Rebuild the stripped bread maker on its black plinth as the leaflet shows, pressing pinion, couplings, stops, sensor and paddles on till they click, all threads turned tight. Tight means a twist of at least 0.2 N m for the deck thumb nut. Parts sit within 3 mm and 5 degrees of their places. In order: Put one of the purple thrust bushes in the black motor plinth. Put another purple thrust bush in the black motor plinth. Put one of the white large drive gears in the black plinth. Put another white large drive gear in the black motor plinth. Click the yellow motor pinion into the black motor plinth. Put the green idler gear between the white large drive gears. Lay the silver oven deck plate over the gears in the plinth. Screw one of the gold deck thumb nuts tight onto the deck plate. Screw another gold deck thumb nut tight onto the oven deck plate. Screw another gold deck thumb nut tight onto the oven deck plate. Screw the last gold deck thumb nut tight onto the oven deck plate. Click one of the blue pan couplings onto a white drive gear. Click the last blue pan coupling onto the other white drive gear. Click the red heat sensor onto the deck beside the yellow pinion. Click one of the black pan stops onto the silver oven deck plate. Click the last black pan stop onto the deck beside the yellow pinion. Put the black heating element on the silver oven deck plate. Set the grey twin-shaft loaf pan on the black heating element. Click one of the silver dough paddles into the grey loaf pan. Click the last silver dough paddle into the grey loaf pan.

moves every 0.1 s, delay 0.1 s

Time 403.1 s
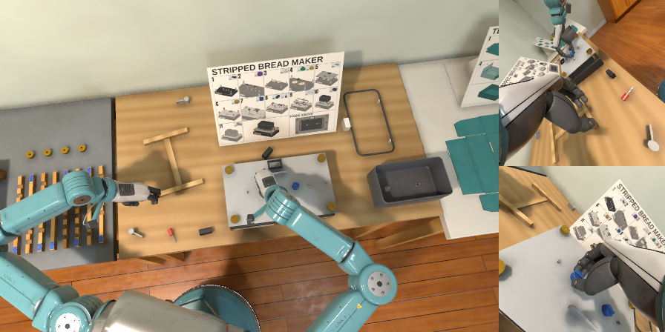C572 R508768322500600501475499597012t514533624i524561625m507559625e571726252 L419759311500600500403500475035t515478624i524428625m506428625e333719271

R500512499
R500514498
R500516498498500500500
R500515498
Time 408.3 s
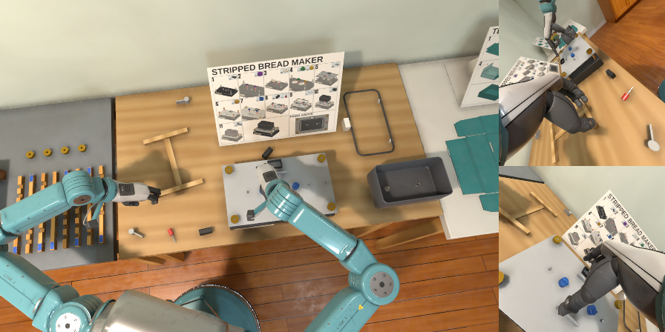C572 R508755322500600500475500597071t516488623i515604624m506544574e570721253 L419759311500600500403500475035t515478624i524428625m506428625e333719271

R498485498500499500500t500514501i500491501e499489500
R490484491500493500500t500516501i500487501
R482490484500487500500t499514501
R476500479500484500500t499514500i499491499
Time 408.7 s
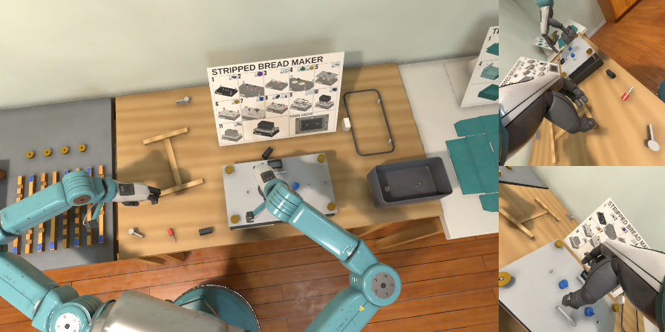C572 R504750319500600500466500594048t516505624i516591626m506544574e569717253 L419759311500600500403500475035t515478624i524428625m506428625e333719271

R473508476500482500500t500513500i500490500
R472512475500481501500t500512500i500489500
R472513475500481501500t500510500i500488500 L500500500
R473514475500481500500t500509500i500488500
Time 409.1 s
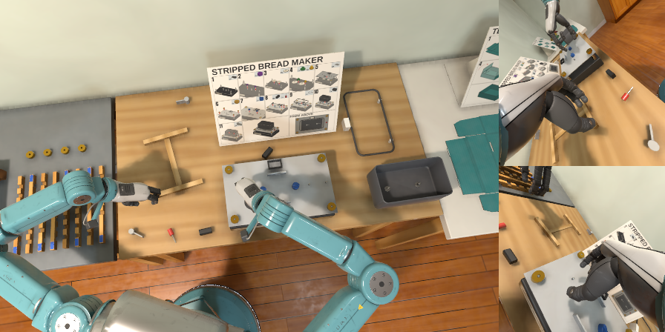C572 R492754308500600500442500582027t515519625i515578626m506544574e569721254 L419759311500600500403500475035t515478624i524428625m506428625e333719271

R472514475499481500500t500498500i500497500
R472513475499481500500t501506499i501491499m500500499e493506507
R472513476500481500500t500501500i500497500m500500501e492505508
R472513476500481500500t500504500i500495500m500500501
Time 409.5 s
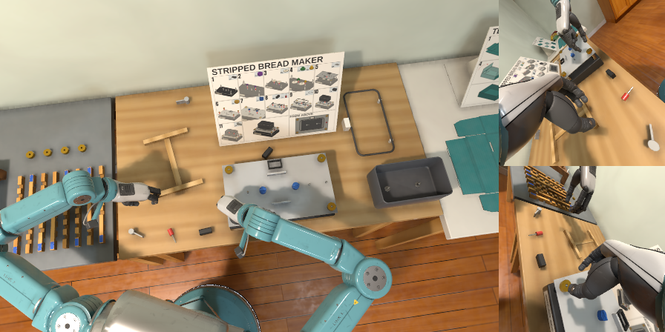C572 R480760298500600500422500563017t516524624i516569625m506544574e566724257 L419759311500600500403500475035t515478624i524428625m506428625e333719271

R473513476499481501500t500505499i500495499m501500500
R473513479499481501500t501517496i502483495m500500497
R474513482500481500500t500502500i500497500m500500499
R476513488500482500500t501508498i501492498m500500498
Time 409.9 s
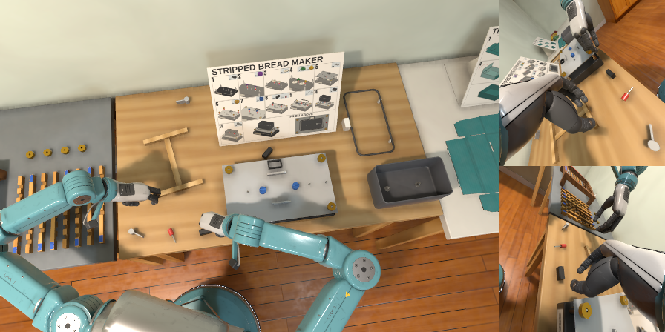C572 R469765289500600500408500539001t516535622i517558623m506543573e560728262 L419759311500600500403500475035t515478624i524428625m506428625e333719271

R477513491500482501500t499492502i498509502m500500502
R477513494500481501500
R477514495500481500500
R478513497500481500500
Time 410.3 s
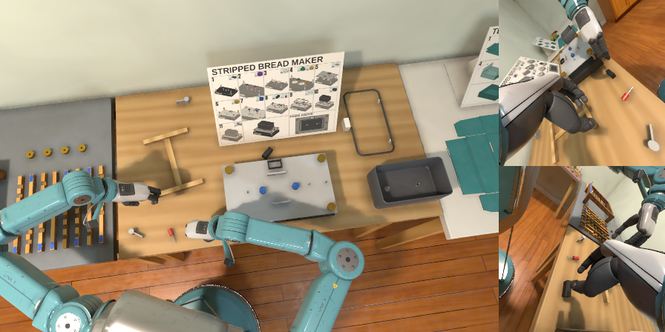C572 R459771286500600500401500512012t515528624i515566625m507543574e552733267 L419759311500600500403500475035t515478624i524428625m506428625e333719271

R478513496500481500500
R478513496500481500500t500499500
R478513496500481500500
R478513496500481500500
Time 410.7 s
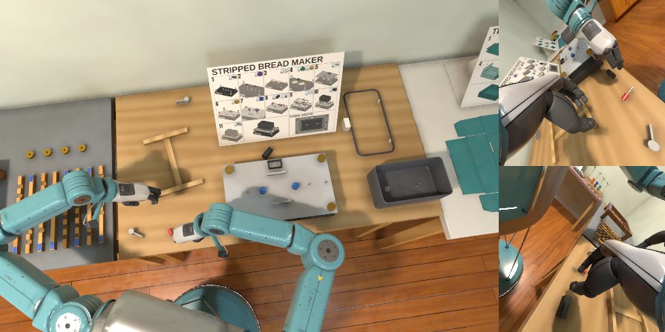C572 R450776285500600500401500484014t515527624i515567625m507544575e541737271 L419759311500600500403500475035t515478624i524428625m506428625e333719271

R478513496500482500500e471505508
R478513497500483500500
R480511497500484500500
R485509497500487500500
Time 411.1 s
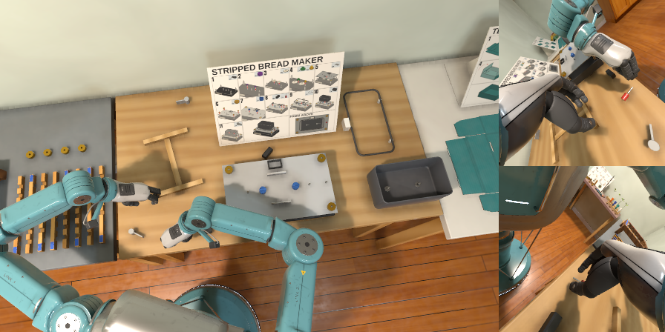C572 R441782283500600499409500459014t515526624i515567625m507544575e528740274 L419759311500600500403500475035t515478624i524428625m506428625e333719271

R490505498501491500500
R495503499
R499501500500499500500
hold
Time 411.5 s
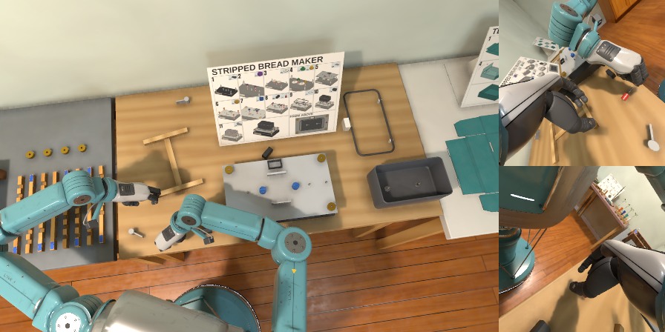C572 R438783283500600500412500452014t515526624i515567625m507544575e524741275 L419759311500600500403500475035t515478624i524428625m506428625e333719271

hold
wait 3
R500501500503500502500
R500501499505500503500
R501502498509500505500
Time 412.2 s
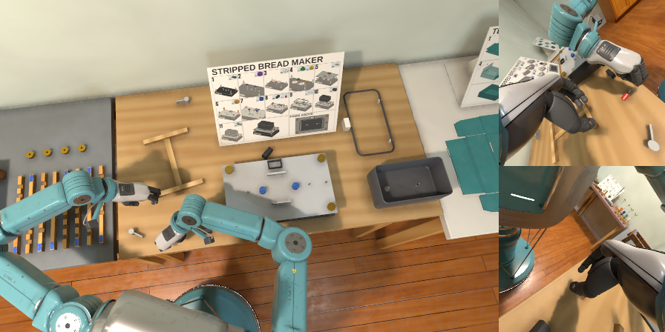C572 R438783283499600502412500452014t515526624i515567625m507544575e526741274 L418759311500600500403500475035t515478624i524428625m506428625e333719271

R502503499512500507500
R502504498513500508500
R501504498513500508500
R501504498514500507500
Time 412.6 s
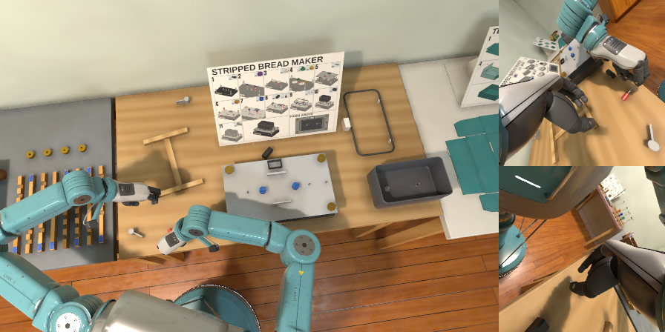C572 R438785283489598519412500452014t515526624i515567625m507544575e533743272 L419759311500600500403500475035t515478624i524428625m506428625e333719271

R501504498514500508500
R501504498514500508500
R502505497513500508500
R501505497513500508500
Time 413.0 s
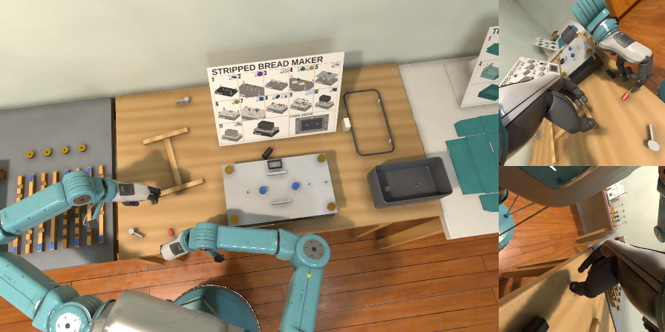C572 R438786283479590539412500452014t515526624i515567625m507544575e539747269 L419759311500600500403500475035t515478624i524428625m506428625e333719271

R501505498514500508500
R501505499514500507500
R501504498513500507500
R501503499510500506500
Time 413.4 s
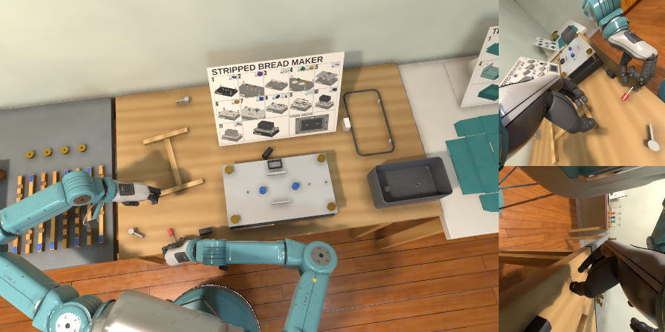C572 R438787283470578555412500452014t515526624i515567625m507544575e544754264 L419759311500600500403500475035t515478624i524428625m506428625e333719271

R501503499507500504500
R500502500504500502500
R500501500
hold
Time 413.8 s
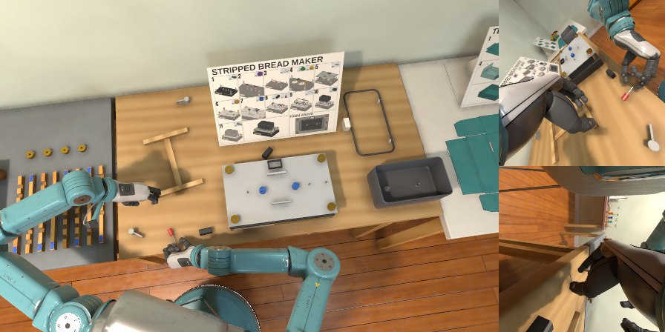C572 R438788283466571562412500452014t515526624i515567625m507544575e546757261 L419759311500600500403500475035t515478624i524428625m506428625e333719271

hold
hold
R500500500
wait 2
R497502504
R494503509
R492505512
R492506514
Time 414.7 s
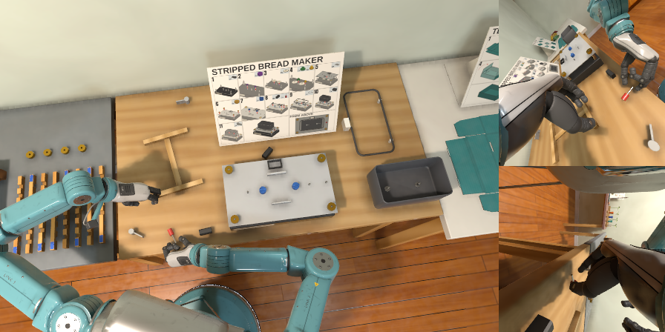C572 R437789285466571562412500452014t515526624i515567625m507544575e544757263 L419759311500600500403500475035t515478624i524428625m506428625e333719271

R492506514e492494507
R492504513e492494506
R495503509
R497503506
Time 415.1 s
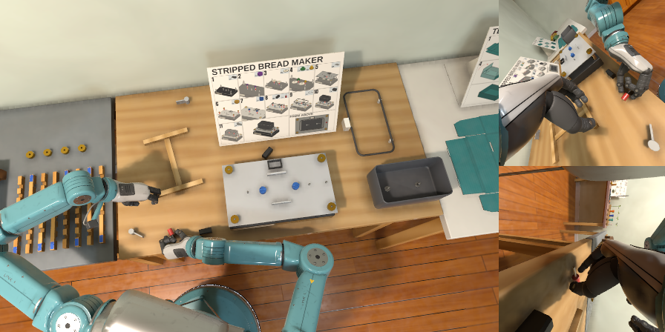C572 R433791291466571562412500452014t515526624i515567625m507544575e541755265 L419759311500600500403500475035t515478624i524428625m506428625e333719271

hold
hold
hold
R500500500t500505500i500497500
hold
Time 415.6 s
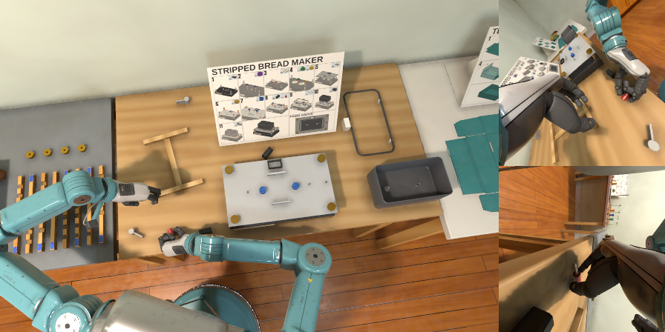C572 R433792292466571562412500452014t515526624i515567625m507544575e540755265 L419759311500600500403500475035t515478624i524428625m506428625e333719271

Ri500497500
Rt500504500i500497500
Rt500504500i500497500
Rt500504500i500496500
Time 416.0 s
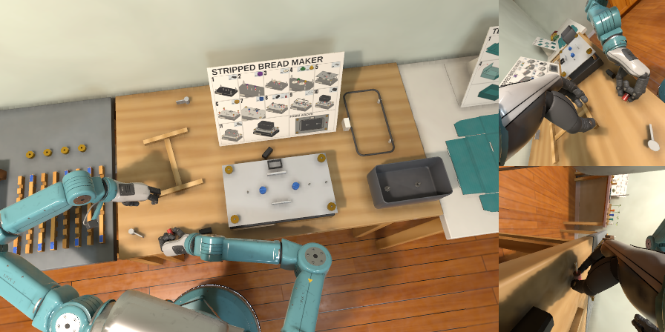C572 R433792292466571562412500452006t515532624i515563625m507543574e540755265 L419759311500600500403500475035t515478624i524428625m506428625e333719271

Rt500504500i500496500
Rt500502499i500498499
Rt501507498i501494498m500500498
Rt502512496i502490496m500500497
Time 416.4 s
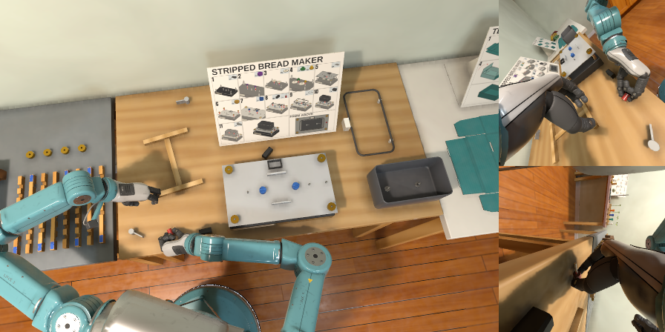C572 R433792292466571562412500452004t515534624i515561625m507544574e540755265 L419759311500600500403500475035t515478624i524428625m506428625e333719271

Ri502489496m500500497
Rt502512496i502488496m500500497
Rt501512496m500500497
Rm500500497
Rm500500497
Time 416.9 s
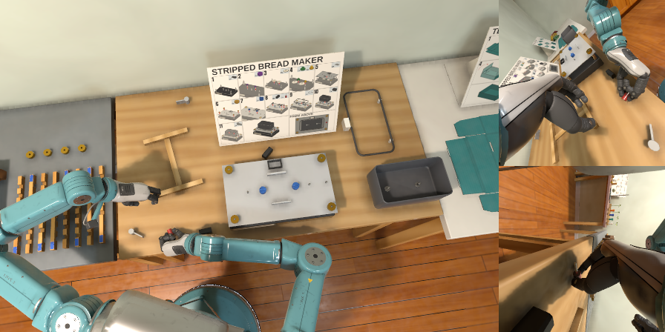C572 R433792292466571562412500452002t515535624i516560625m507544570e540755265 L419759311500600500403500475035t515478624i524428625m506428625e333719271

R500499499
R504497493m500500497
R508494486
R512486480m500500497
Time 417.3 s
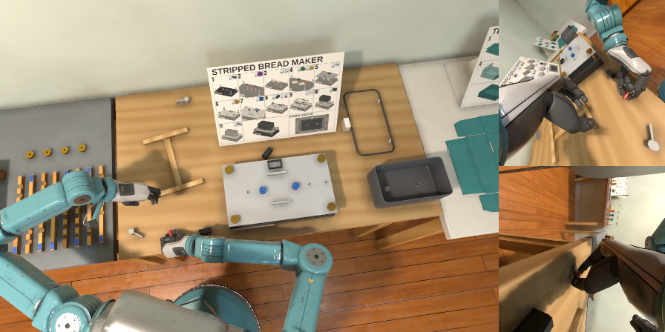C572 R434791289466571562412500452002t515535624i516561625m507544566e542755264 L419759311500600500403500475035t515478624i524428625m506428625e333719271

R513481478499500499500
R508484486494502498500m500501498
R501491496488504497500
R497496502485504497500
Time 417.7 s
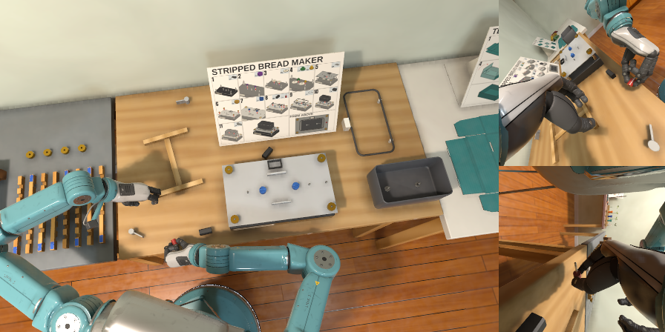C572 R438785283469576557411498455003t515535624i516561625m507545564e544753264 L419759311500600500403500475035t515478624i524428625m506428625e333719271

R497498504485504497500
R497498503485504497500
R497498503485505497500
R497499504485505497500
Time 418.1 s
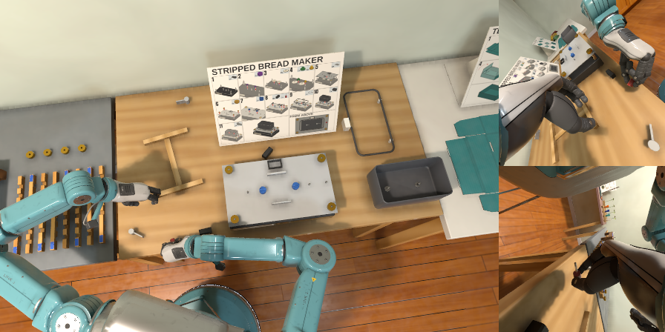C572 R437784283476588540408492461003t515535624i516561625m507545563e540749268 L419759311500600500403500475035t515478624i524428625m506428625e333719271

R498499504485504497500
R498499504485504497500
R498499504485505496500
R497500503485505496500
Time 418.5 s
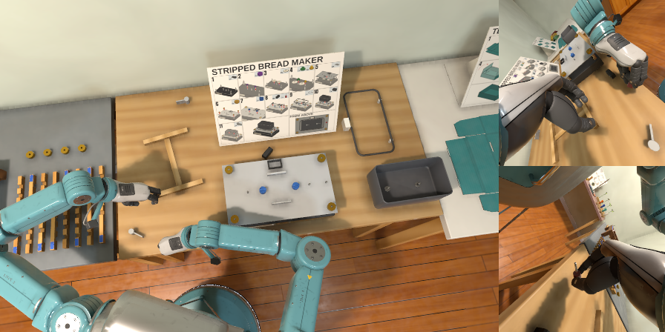C572 R436784284482596521405489470003t515535624i516561625m507545563e536747270 L419759311500600500403500475035t515478624i524428625m506428625e333719271

R497500503486504497500
R498500504486504497500
R498500504485505497500
R498500504485505497500
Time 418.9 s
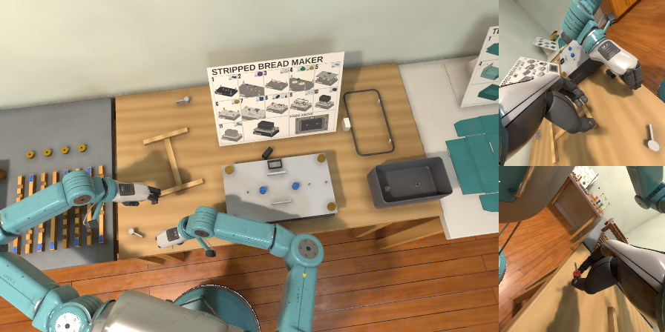C572 R435784285487599501403488479003t515535624i516561625m507545563e532747271 L419759311500600500403500475035t515478624i524428625m506428625e333719271

R498500504485505497500
R498500504485504497500
R497500503486504497500
R497500503486504497500
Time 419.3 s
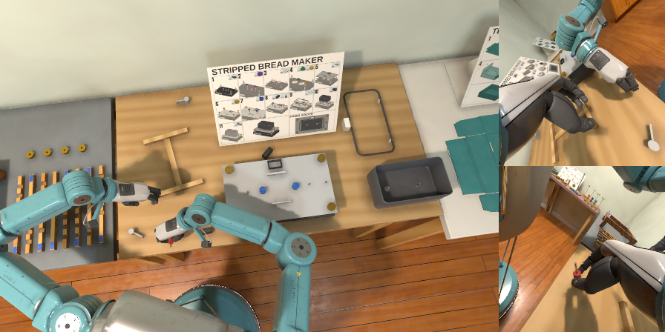C572 R435784286491597480402488488003t515535624i516561625m507545563e527748272 L419759311500600500403500475035t515478624i524428625m506428625e333719271

R498501504485505496500e489498502
R498501504485505496500e489494504
R498501504486505497500e490491504
R498501503486504497500e490491504
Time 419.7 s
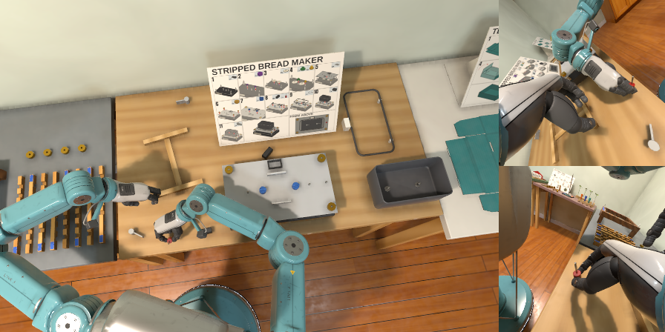C572 R434784286493591459400491497003t515535624i516561625m507545563e522746273 L419759311500600500403500475035t515478624i524428625m506428625e333719271

R499501503485504497500e489493503
R498501504485505497500
R498501504485505497500
R498502503486504497500
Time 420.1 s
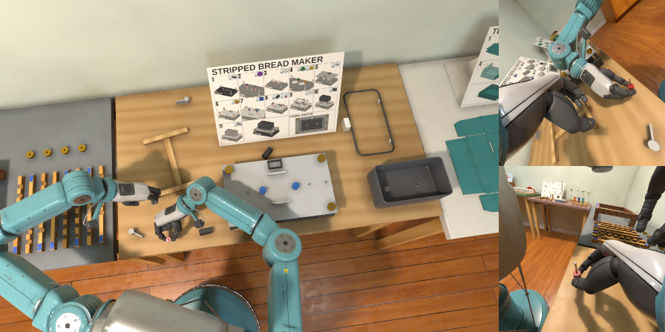C572 R433784287493580441400495505003t515535624i516561625m507545563e517745274 L419759311500600500403500475035t515478624i524428625m506428625e333719271

R499503503487504497500
R499508502490503497500
R499513501494502499500
R500510500
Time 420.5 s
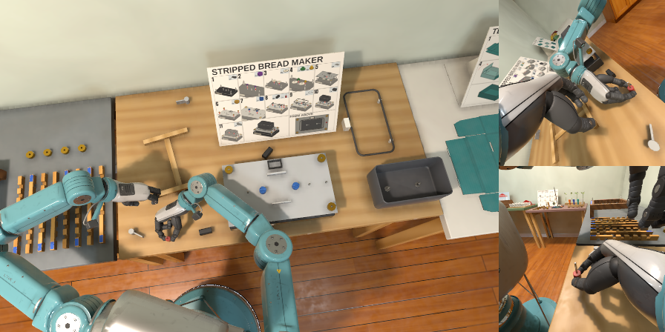C572 R433787288493571430400500510003t515535624i516561625m507545563e511748273 L419759311500600500403500475035t515478624i524428625m506428625e333719271

R500504500
hold
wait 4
R500501500500500499500
R500503500501500497500
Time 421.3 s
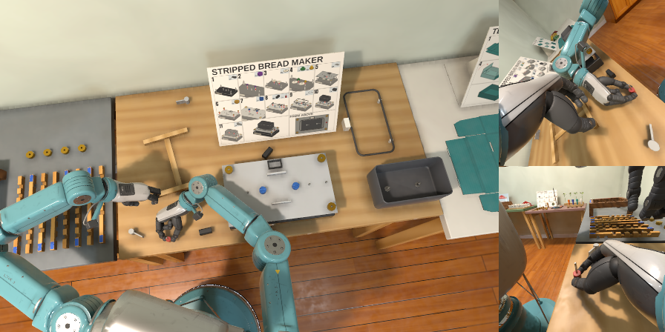C572 R433788288493571430400500510003t515535624i516561625m507545563e511748273 L419759311500600500403500475035t515478624i524428625m506428625e333719271

R499505500501500497500
R499505500500500498500
R500506500500500499500
R500505500500500499500t502512497i501489497m500500499
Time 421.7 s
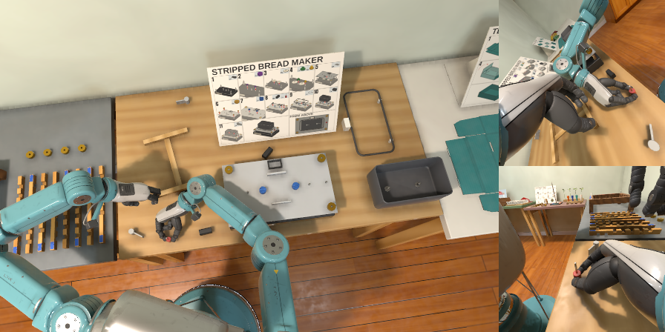C572 R432790288495571430401503510003t515535624i516561625m507545563e510748273 L419759311500600500403500475035t515478624i524428625m506428625e333719271

hold
hold
hold
hold
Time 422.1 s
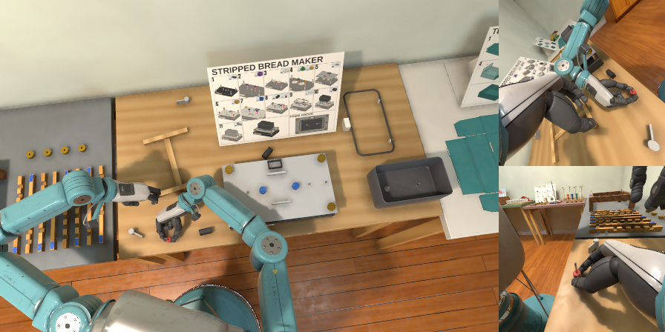C572 R432791288496571430401504510003t516536624i515561625m507545563e510748273 L419759311500600500403500475035t515478624i524428625m506428625e333719271

R500499500t501506498i501494498
Rt500499500i500499500
Ri500501500
Rt500499500i500502500
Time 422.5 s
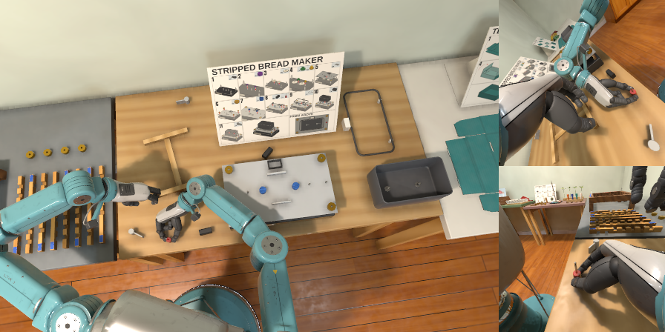C572 R432791288496571430401504510005t515534625i515562625m507545563e510748273 L419759311500600500403500475035t515478624i524428625m506428625e333719271

Rt500498500i500502500
Rt500497500i500503500
Rt500490500i500508500m500499504
Rt500488500i500510500
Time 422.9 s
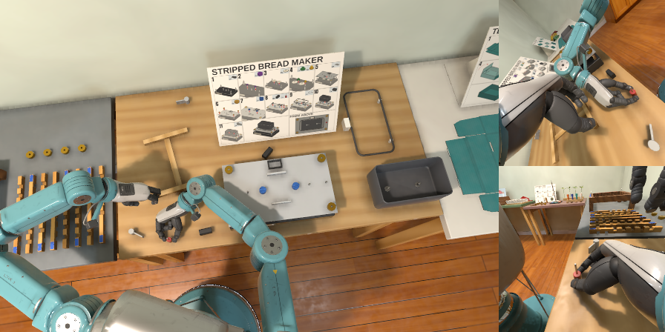C572 R432791288496571430401504510011t515530625i515566625m507545563e510748273 L419759311500600500403500475035t515478624i524428625m506428625e333719271

Ri500507500m500500506
Rm499500506
R500498500m499500506
R500491502m500499505
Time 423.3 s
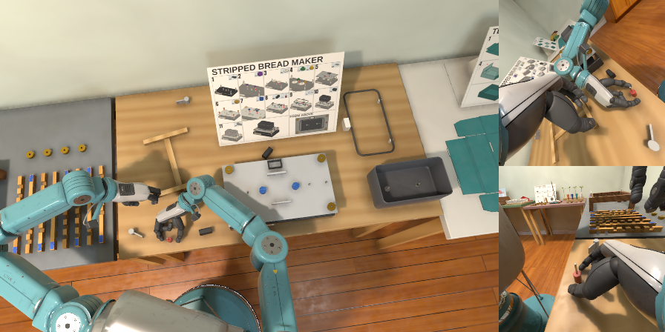C572 R432791288496571430401504510023t515521625i515573625m506544571e510748273 L419759311500600500403500475035t515478624i524428625m506428625e333719271

R500482504502500500500m500500502e503487505
R500474505505500500500m500500502e507481507
R501472504508500499500
R501478501512500499500
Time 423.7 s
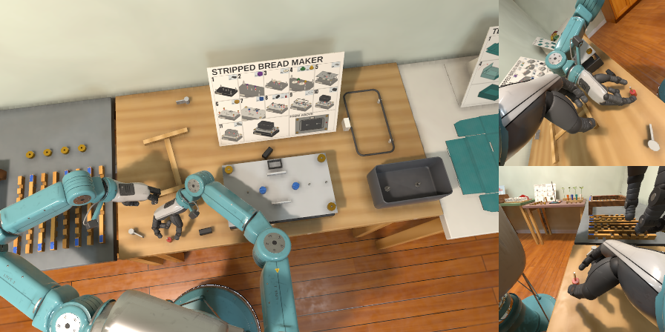C572 R433781290496576435401504510023t515520625i515574625m506543574e513742275 L419759311500600500403500475035t515478624i524428625m506428625e333719271

R500486498514499500500
R500491497515499500500
R500493496515500499500
R500493496515500499500
